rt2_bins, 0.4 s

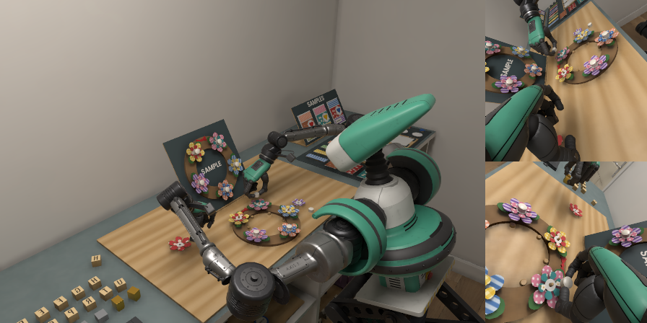R 535 41 60, 0 0 -100, 26 97 0, 6, tips 18 31 106, 18 61 108, 7 44 71, -9 41 63, -22 40 57. L 483 347 95, 0 -2 -100, -26 97 -2, 29, tips 16 -17 107, 16 -76 107, 7 -44 74, -9 -40 66, -21 -39 59. Base. Camera -261 983 829, 60 -66 -45, -75 -67 -2

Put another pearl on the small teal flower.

0 120 129 118 128 128 128 244 128 128 128 128 127 127 128 128 126 127 128 127 129 128 127 128 128 128 128 128 128 180 128 128 128 128 128 128 128 128 128 128 128 128 128 128 128 128 128 128
